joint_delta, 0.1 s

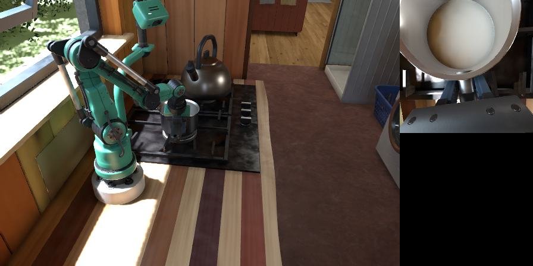R joints -46 -8 137 14 80 128, 136 202 985, -5 29 -96, 99 13 -1, 25. Camera 305 -620 1529, -10 82 -56, 99 13 1

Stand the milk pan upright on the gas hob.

R502504506503501498521
